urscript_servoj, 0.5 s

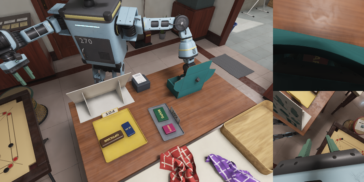R joints 93 31 -59 84 85 -100 -41, 540 -158 384, 12 26 -96, 99 0 13, 50. L joints 72 107 -131 85 123 -14 -11, 54 725 17, 16 13 -98, 60 -80 -1, 85. Torso joints 509. Base. Camera 976 546 916, -66 -17 -73, -24 97 -2
servoj([1.6175, 0.5435, -1.0308, 1.4607, 1.4853, -1.7479, -0.7114]) # right
rq_move(140) # right
servoj([1.2542, 1.8751, -2.2814, 1.4880, 2.1461, -0.2498, -0.1862]) # left
rq_move(59) # left
set_torso([0.509])
set_base([0.000, 0.000, 0.0000])

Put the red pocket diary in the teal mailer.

servoj([1.2521, 1.8763, -2.2786, 1.4891, 2.1450, -0.2507, -0.1854]) # left
rq_move(24) # left
